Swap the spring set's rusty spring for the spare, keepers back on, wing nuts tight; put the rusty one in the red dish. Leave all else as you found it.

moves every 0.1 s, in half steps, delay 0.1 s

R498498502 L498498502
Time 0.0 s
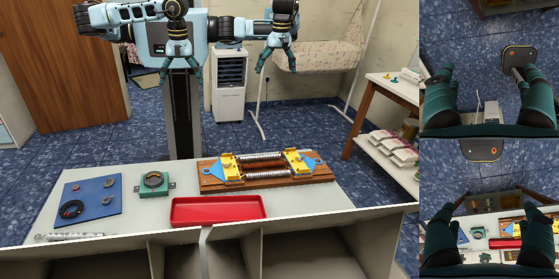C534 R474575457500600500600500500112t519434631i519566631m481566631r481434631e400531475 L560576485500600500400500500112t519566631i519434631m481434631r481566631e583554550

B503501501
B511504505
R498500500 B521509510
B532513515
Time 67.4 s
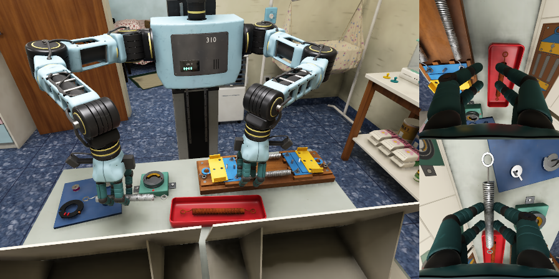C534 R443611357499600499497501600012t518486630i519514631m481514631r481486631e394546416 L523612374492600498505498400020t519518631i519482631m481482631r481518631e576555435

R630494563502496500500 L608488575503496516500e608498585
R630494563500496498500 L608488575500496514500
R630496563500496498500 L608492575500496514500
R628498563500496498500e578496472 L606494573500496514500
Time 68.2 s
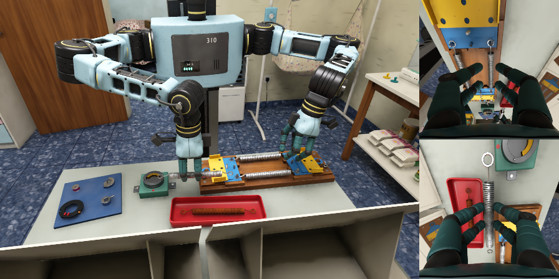C534 R488611378500600500493500600012t518486630i519514631m481514631r481486631e416543407 L559609398475597497510499401020t519518631i519482631m481481631r481518631e608555466

R625506564500496500500e610510493 L574508554500496510500
R625506566e612508501 L560510544501498508500
R625510566500496498500e615512509 L544514533501498506500
R625510566500496498500e613516517 L530516523
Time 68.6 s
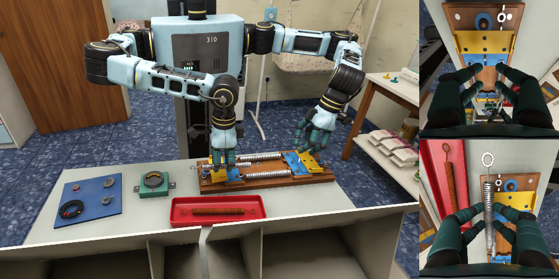C534 R509612389499600500491500600012t518486630i519514631m481514631r481486631e434544405 L572610407469595496512499401020t519518631i519482631m481481631r481518631e613554481

R618514563e614516525 L516514513500500502500
R610516560500496498500
R595518555 L501504504
R579520547
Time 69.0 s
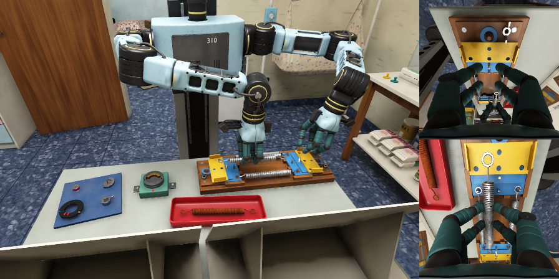C534 R529614399499600500489500599012t518486630i519514631m481514631r481486631e452547409 L575612409467594496512500401020t519518631i519482631m481481631r481518631e614555485

R555522535
R530528521
R512526508
hold
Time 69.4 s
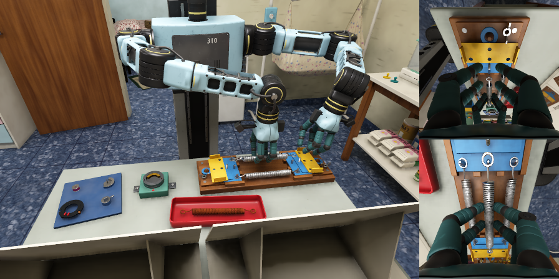C534 R538618404499600500488500599012t518486630i519514631m481514631r481486631e463550413 L575613409468594496512500401020t519518631i519482631m481481631r481518631e614555485

hold
R496500501500500498500
hold
hold
